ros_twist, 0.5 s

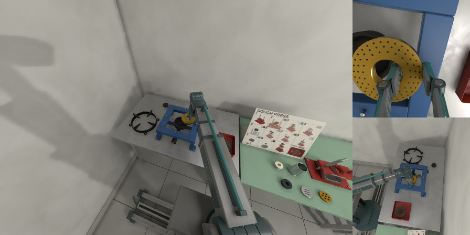R 611 263 155, 12 1 -99, 18 -98 1, 33. Base. Camera 29 196 837, 62 21 -76, 33 -95 0

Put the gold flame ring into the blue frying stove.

twist: {linear: {x: -0.003, y: 0.068, z: -0.029}, angular: {x: 0.00, y: 0.00, z: 0.11}}
gripper: {position: 0.000}
cmd_vel: {linear: {x: 0.000, y: 0.000}, angular: {z: 0.000}}
